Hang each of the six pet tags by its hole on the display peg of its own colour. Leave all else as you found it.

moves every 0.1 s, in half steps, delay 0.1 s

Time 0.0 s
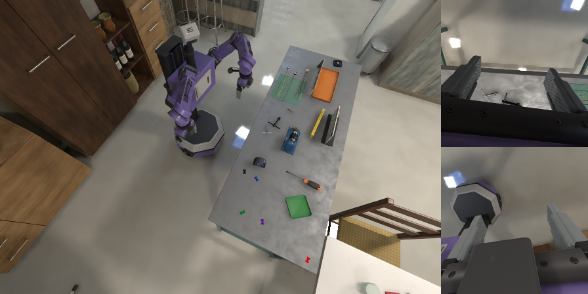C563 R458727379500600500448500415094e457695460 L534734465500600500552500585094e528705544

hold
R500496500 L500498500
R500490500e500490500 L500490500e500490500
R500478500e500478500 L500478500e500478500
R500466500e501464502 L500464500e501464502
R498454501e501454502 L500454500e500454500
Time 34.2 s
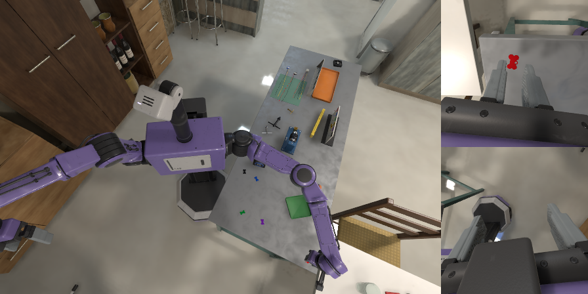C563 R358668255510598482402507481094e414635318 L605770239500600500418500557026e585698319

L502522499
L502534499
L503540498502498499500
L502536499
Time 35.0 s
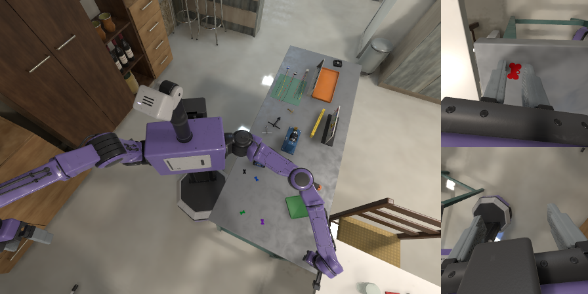C563 R358668255510598482402507481094e414635318 L606779239500600501417500556026e584702317

L500506500
hold
hold
hold
L500504500500500500497
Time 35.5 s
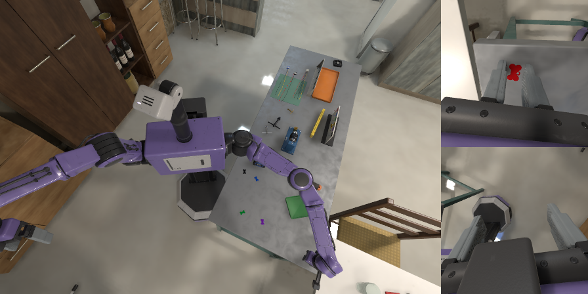C563 R358668256510598481402507481094e414635318 L606779239500600500417500556026e584702317

hold
L500504500500500500497
hold
L500504500500500500497
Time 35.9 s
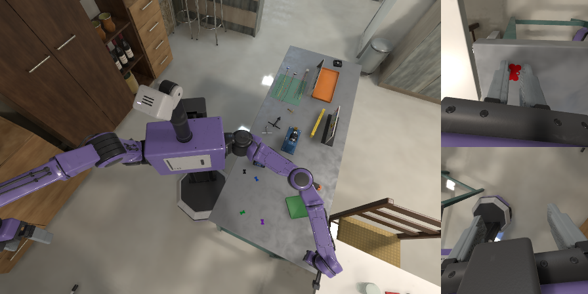C563 R358668256510598482402507481094e414635318 L605779239500600500417500556020e584702317

hold
hold
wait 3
L500502500492500505500
L500502500480502513500
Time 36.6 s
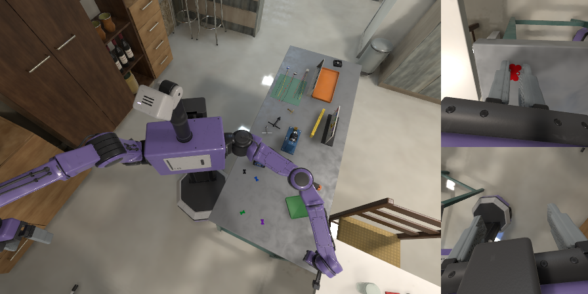C563 R358668256510598482402507481094e414635318 L606779239500600499417500556018e584702318

L500500500467502523500
L501498502457500530500
L504498502452500533500
L504498502452500533500
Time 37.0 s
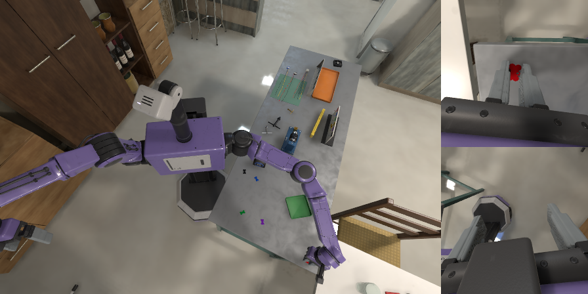C563 R358668256510598482402507481094e414635318 L605778239486597479418500557018e590704328

L504498502461500528500
L504500502471498521500
hold
L503500501
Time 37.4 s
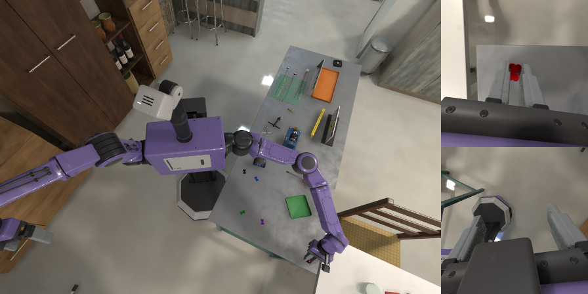C563 R358668256510598482402507481094e414635318 L605777239474589462417500557018e593706336

L504490502
L502476503500496500500
L495452508502484499500
L486432516504468500500
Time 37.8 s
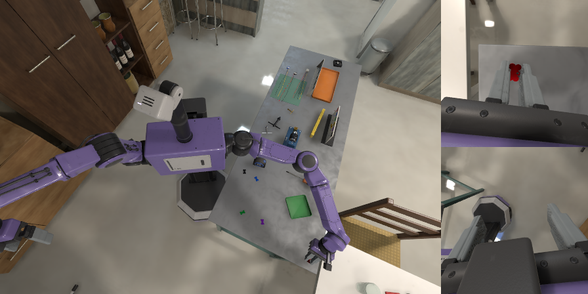C563 R359668255510598482402507481094e414635318 L606775239473588460417500555018e594706338

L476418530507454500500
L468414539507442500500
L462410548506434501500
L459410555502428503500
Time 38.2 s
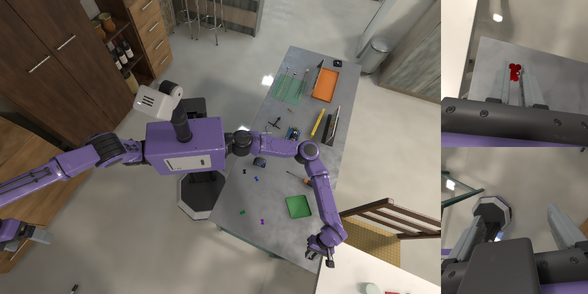C563 R358668256510598482402507481094e414635319 L601761245486589458404498528018e597701351

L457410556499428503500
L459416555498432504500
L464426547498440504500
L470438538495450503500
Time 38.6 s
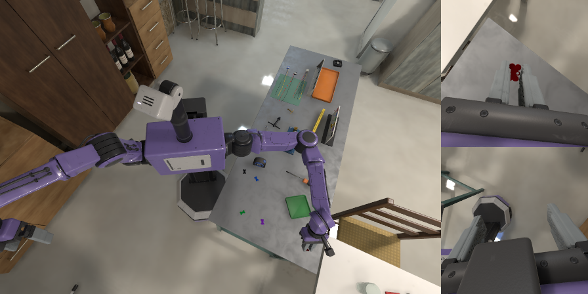C563 R358667256510598482402507481094e414635318 L595748253500589454400497493018e597701361

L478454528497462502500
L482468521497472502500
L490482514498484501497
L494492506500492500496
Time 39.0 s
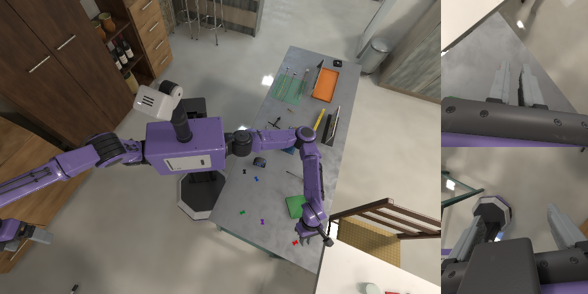C563 R358668256510598482402507481094e414635318 L592741258509588453404495472017e597702366

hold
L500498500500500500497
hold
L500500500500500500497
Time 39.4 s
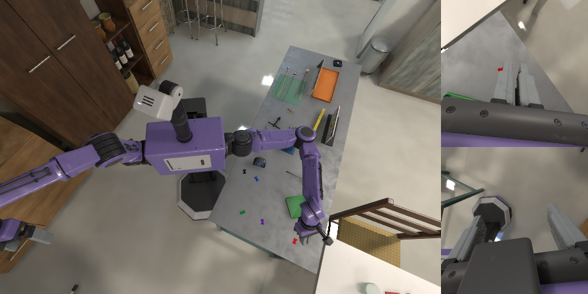C563 R358668255510598482402507481094e414635318 L591740258510588453405495470010e597702366

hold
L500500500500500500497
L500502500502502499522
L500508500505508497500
